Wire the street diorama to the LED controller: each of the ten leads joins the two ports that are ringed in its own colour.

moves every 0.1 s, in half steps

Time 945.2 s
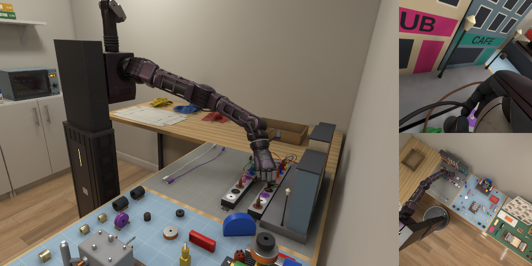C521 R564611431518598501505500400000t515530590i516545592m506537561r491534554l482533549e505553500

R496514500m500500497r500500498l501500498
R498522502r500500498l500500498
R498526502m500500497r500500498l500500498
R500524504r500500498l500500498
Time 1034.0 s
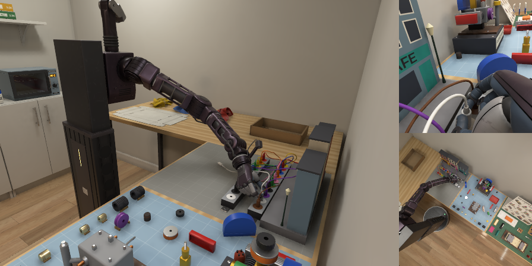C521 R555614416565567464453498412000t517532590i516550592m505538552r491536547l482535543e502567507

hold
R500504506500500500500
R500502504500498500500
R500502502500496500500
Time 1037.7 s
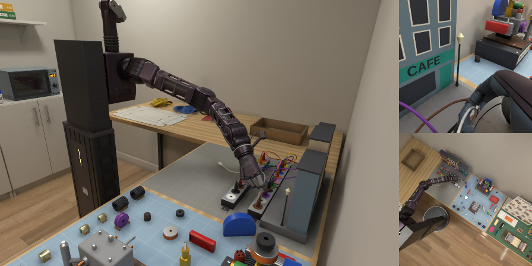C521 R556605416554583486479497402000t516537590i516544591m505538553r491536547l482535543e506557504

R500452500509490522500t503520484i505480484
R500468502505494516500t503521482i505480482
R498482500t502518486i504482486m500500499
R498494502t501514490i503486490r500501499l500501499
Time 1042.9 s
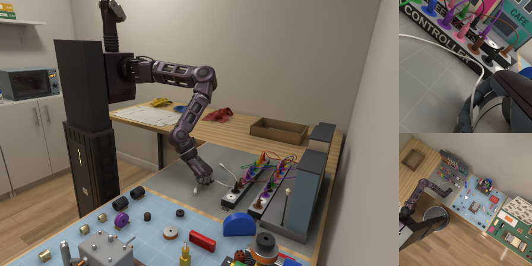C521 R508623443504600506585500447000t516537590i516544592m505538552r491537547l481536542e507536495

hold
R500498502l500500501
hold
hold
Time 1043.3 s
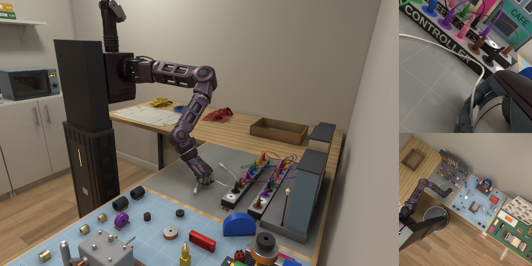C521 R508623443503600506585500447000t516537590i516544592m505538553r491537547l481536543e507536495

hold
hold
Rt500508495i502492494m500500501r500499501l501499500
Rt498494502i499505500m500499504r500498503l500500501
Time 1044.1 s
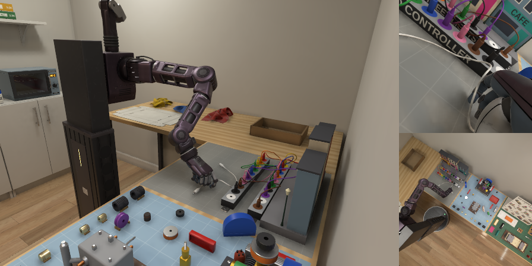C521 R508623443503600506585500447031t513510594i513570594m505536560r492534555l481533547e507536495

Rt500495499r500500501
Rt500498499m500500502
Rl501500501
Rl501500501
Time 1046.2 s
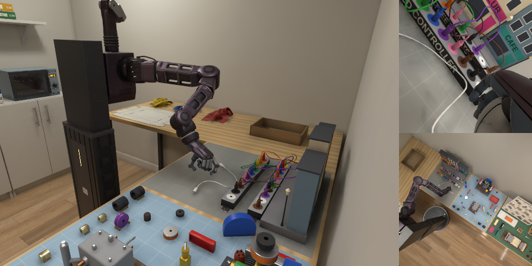C521 R507610442493598484591500459035t513507593i513572594m505536562r492534555l482533550e511536509

R496500500490498506500t501511497
R492504498482496509500t501511498i501490498
R490506496476496511500t501510499i501495500
R492504498482498507500i501495500
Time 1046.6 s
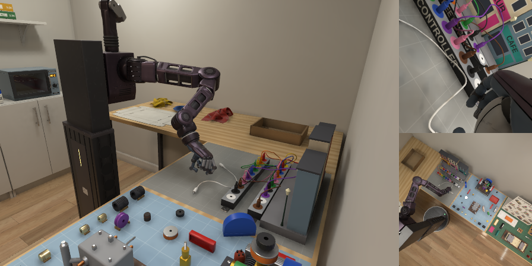C521 R505610440488595472592500461016t514519591i514560592m505536562r492534555l482533550e511539513

Rt501505500i501495500
Rt499496500
Rt500498499i501494498m500500498r500500499l500500499
Rt500501500i500499500m500501500r500500501l500500501
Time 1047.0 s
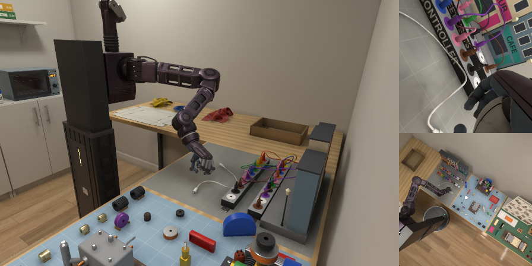C521 R505611440487594469592500461012t514521591i515554591m505536562r492534555l482533550e512539515

Rm500500501
R500498502t500501499i500499500m500500501r500500501l500500501
R502498500t501504498i501495498m500500498r500500498l500500498
Rt500501500i500499500m500500499r500500499l501500500
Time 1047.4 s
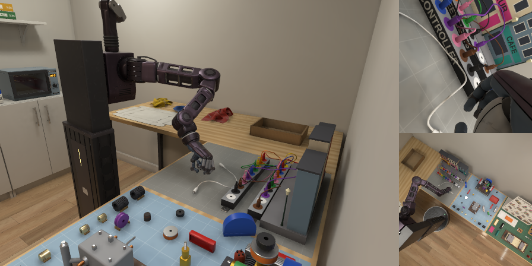C521 R505611440487594469592500461009t514524590i515553591m505537562r492534556l482533550e512539515

Ri499502501m500500501
Rr500500501
Rm500500501
Ri500501500
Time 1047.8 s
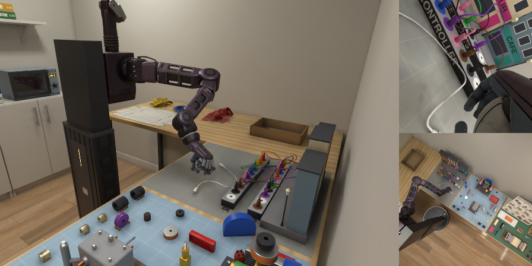C521 R505611440487594469592500461008t514525591i515554592m505537563r492534556l483533550e512539515

R500494498498500500500
R504486494494500500500e500514512
R508478488488502502500e499530528
R510474486484502501500e497542536
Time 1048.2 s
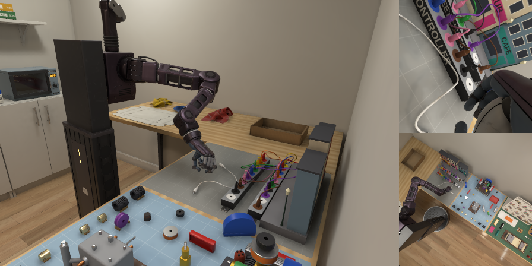C521 R507607438486592464592499460008t514525591i515554591m505537563r492534556l483533550e512542518

R514470486482500501500e491558538
R518468487480500501500e485574544
R520474491478500503500e475586545
R518482499478498503500e463598543
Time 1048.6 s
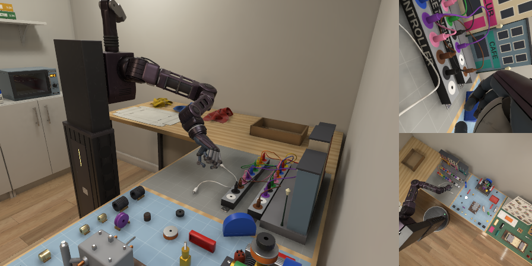C521 R510602435484587452592495461008t514525591i515554591m505537563r492534556l483533550e508557527

R516492503478496503500e449608534
R512504506480496503500e435616526
R504516510484494505500e421614516
R492528512488494506500e410608503
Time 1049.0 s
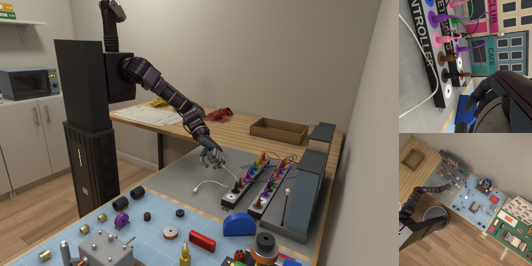C521 R513603436483578439594494465008t514525591i515554591m505537563r492534556l483533550e495580533

R482536507490496506500e404596493
R472544505492496508500e400586487
R466542503494498508500e407568481
R464540501496500508500e413554479
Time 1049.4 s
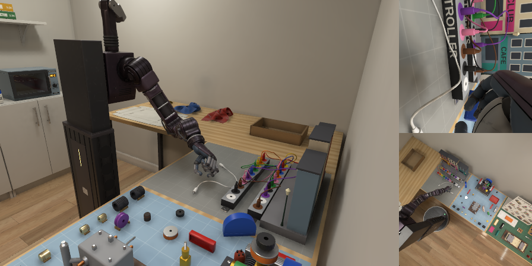C521 R507612437480573435594497467008t514525591i515554591m505537563r492534556l483533550e475598531

R464534499498500506500e427540480
R470526499498500506500e445526482
R478516499e462516487
R488506500e482508491
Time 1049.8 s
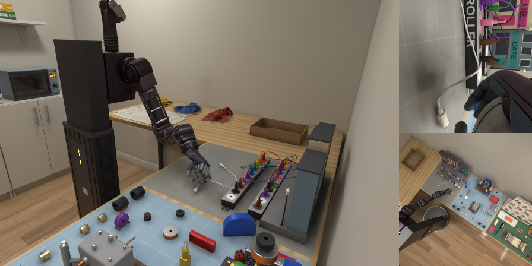C521 R502617436477572434594500467008t514525591i515554591m505537563r492534556l483533550e462605528

Re496502496
hold
hold
R500500502
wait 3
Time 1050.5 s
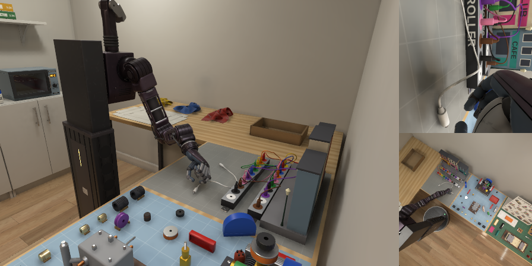C521 R501617436477572434594500467008t514525591i515554591m505537563r492534556l483533550e461605527

R498498500506500498500
R498498498512500496500
R496496494522500493500
R494496492530500489500
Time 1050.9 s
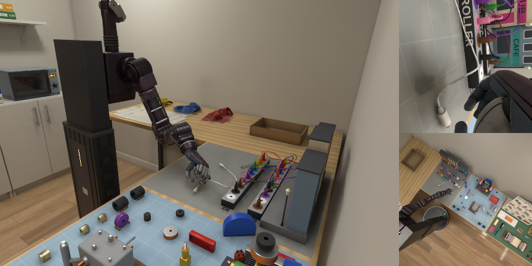C521 R501617435480580443594500467008t514525591i515554591m505537563r492534556l483533550e463604524

R494496490534500487500
R498492488532500489500e543478459
R505480482522500491500e622430490
R500490490518500493500e688364510
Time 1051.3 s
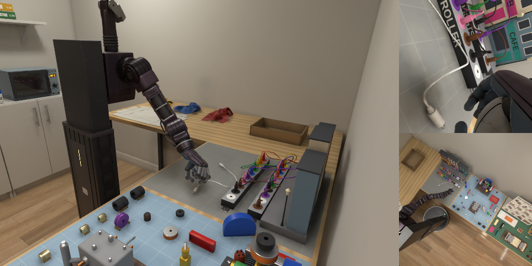C521 R501615432487590459595499467008t514525591i515554591m505537563r492534556l483533550e476597517

R494510504520500497500e658356497
R492512508520500497500e591392475
R492502500520500495500e561402454
R494498492526500493500e556376424
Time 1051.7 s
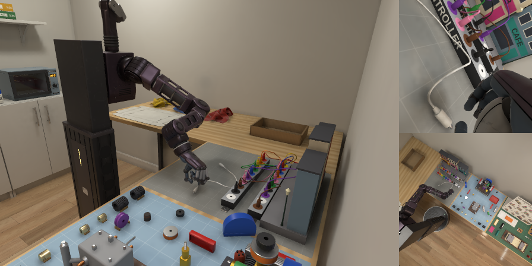C521 R500617433492596474595499467008t514525591i515554591m505537563r492534556l483533550e500572513

R494498490534500491500e537370403
R494498490536500489500e507386392
R494498490536500489500e485414399
R494498490536500489500e471430405
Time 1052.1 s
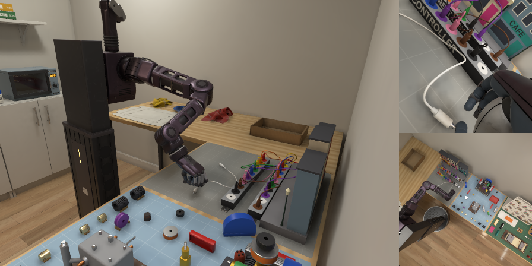C521 R500617431499600497595500468008t514525591i515554591m505537563r492534556l483533550e504548492

R494498490536500487500e459444409
R494498490536500487500
R496496488534500489500
R496498490534500489500
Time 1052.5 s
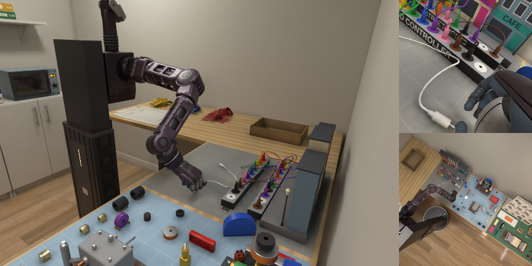C521 R499617429509596526595500468008t514525591i515554591m505537563r492534556l483533550e493537473

R494500490534500489500
R494500490534500487500e424502436
R494500492530500489500e437516454
R496500496522500493500e457518473
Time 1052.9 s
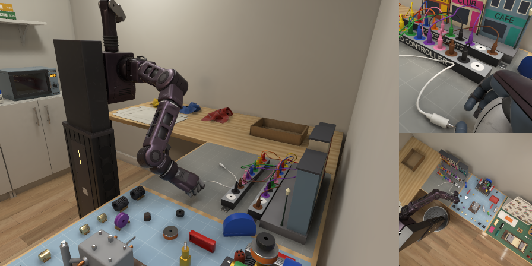C521 R498617427517586548595500468008t514525591i515554591m505537563r492534556l483533550e478536460

R498498500512500496500
hold
R500498504502500500500
hold
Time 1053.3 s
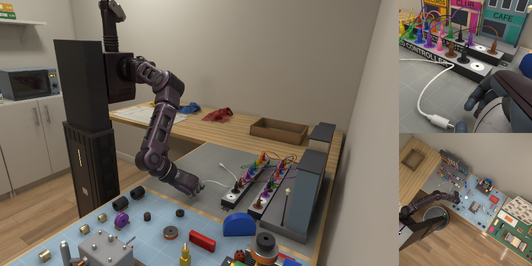C521 R498617427517584552595500468008t514525591i515554591m505537563r492534556l483533550e475538458

hold
R500498504494500502500
R502498506486500504500
R504496510478500507500
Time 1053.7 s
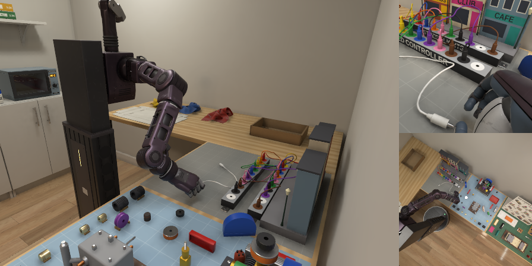C521 R498617428516586548595500468008t514525591i515554591m505537563r492534556l483533550e478537460

R504496514470502511500
R503496516466500511500
R503498516464500511500
R504498514464500513500
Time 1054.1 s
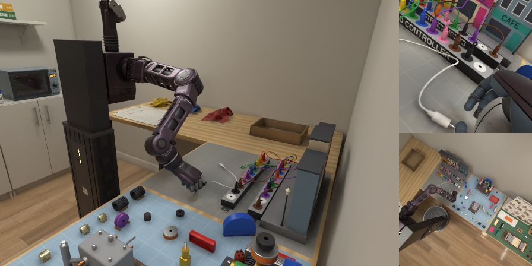C521 R499617430508597523595500467008t514525591i515554591m505537563r492534556l483533550e492536472

R504498514466500513500
R503498516466500513500
R503498516464500511500
R504498514464500511500e534512565
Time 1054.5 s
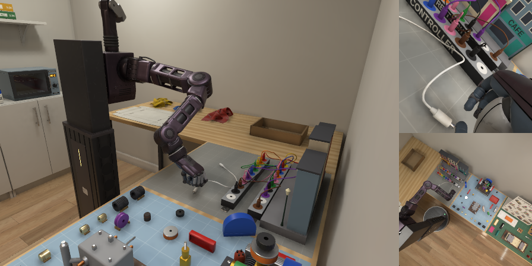C521 R500617431499600497595500467008t514525591i515554591m505537563r492534556l483533550e502540487

R504498514464500513500e530508565
R504500514464500513500
R503500516466500511500
R504500514464500513500
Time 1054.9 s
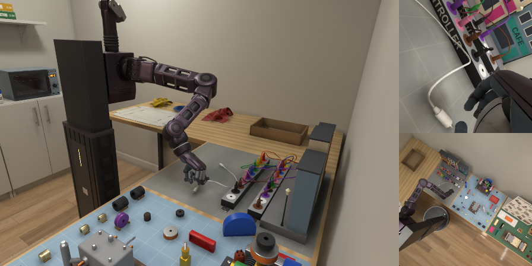C521 R500617433490595471595500467008t514525591i515554591m505537563r492534556l483533550e508543500

R504500514464500513500
R504502514464500513500
R504502514464500513500
R504502514466500511500
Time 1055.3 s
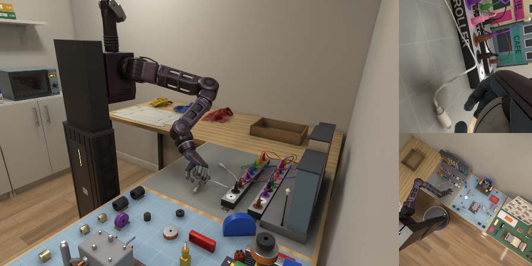C521 R501617434483585450595500467008t514525591i515554591m505537563r492534556l483533550e510549516

R502502512468500511500
R500500510474500509500
R500500508482502505500
hold
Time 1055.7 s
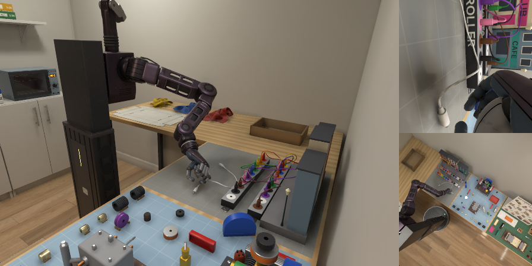C521 R501617436477573435594500467008t514525591i515554591m505537563r492534556l483533550e508557527

hold
hold
R498506498500498500500e494516502
R498512498e490528506
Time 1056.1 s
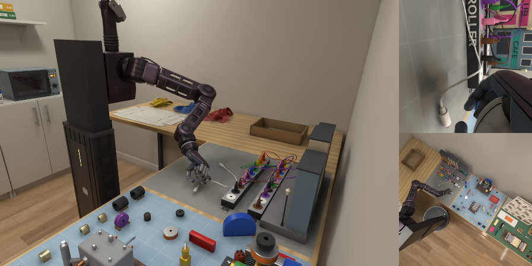C521 R501618436477572434595500467008t514525591i515554591m505537563r492534556l483533550e508559528

R498522496500498500500e484540503
R498530496e480546501
R496530498500498500500e480542503
R498524500e484532503
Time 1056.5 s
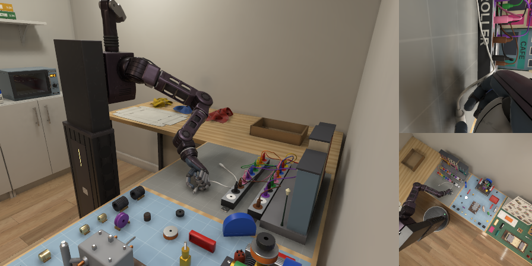C521 R501624435478572434595500468008t514525591i515554591m505537563r492534556l483533550e504567529

R498516502e490520502
R500508502e494510500
R500506502
hold
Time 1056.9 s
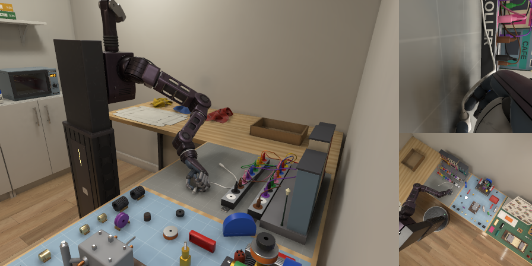C521 R501625435478572434595500468008t514525590i515554591m505537563r492534556l483533550e502570530

Rt501500501i500500501
hold
Rt501504501i500496501
hold
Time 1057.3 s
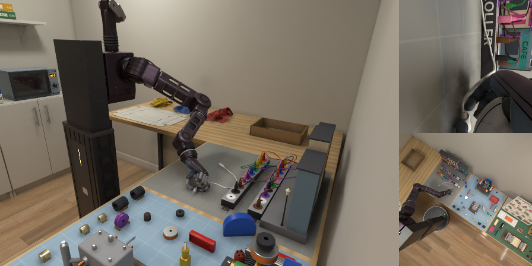C521 R501625435478572434595500468008t514525590i515554591m505537563r492534556l483533550e502570530

Rt501504500i501495500
Ri501495500
Ri501495500
Ri501495500
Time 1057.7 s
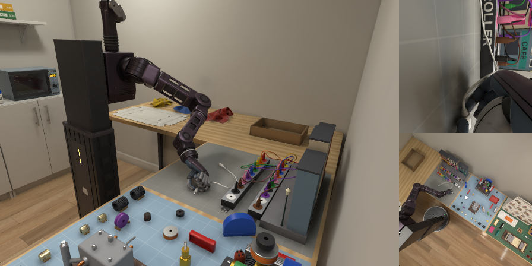C521 R501625435478572434595499468003t514529590i515552592m505537563r492534556l483533550e503570530

Rt501502500i501495500
Rt501503500i501494500
Rt501498500
Rt501501499i501496499
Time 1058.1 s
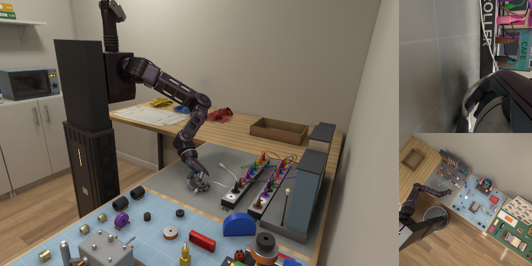C521 R501624435479572434595499468003t514529591i515551592m505537563r492534556l483533550e503570530

Rt501506497i501493496m500500498r500500498l500500498
Rt501510495i502489494m500500497
Rt501510495r500500497
R496504502m500500497l501500498
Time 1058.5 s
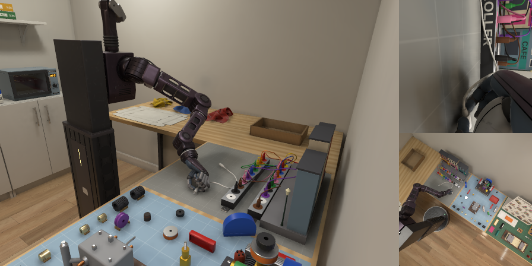C521 R501625435478572434595499468001t514530590i515551591m505537560r492534553l482533548e503570530

R496502502m500500497r500500498
R496500502r500500498l500500498
R498498502m500500497r500500498l500500498
R498492502
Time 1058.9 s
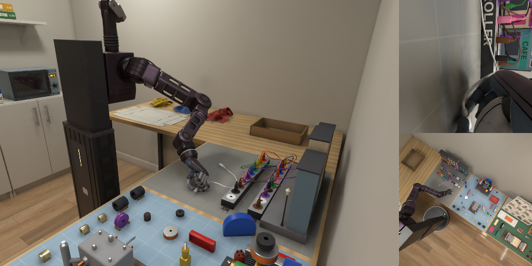C521 R501624435478572434595500469001t514530590i515550592m505537556r492533551l482533546e503569530

R498484502m500500497r500500498l500500498
R498478502t501506497i501492496r500500498
R498476502t501504498i501495498m500501498l500501498
R498484500r500501499
